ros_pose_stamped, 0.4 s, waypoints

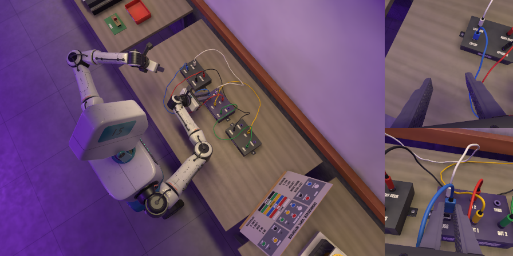R 585 120 98, 77 -4 -63, -6 -100 0, 17. L 438 383 220, 38 18 -91, 43 -90 0, 60. Base. Camera 207 -388 1459, 14 28 -95, 80 -60 -6
right_pose: {position: {x: 0.5852, y: 0.1198, z: 0.0981}, orientation: {x: 0.904, y: -0.027, z: 0.427, w: 0.012}}
right_gripper: {position: 0.0168}
left_pose: {position: {x: 0.4379, y: 0.3832, z: 0.2204}, orientation: {x: -0.953, y: -0.214, z: -0.211, w: 0.047}}
left_gripper: {position: 0.0598}
base: {forward: 0.0000, left: 0.0000, turn_left: 0.000}

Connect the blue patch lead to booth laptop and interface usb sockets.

right_pose: {position: {x: 0.5848, y: 0.1207, z: 0.0938}, orientation: {x: 0.904, y: -0.020, z: 0.427, w: 0.009}}
right_gripper: {position: 0.0000}
left_pose: {position: {x: 0.4382, y: 0.3829, z: 0.2205}, orientation: {x: -0.953, y: -0.214, z: -0.211, w: 0.047}}
base: {forward: 0.0000, left: 0.0000, turn_left: 0.001}
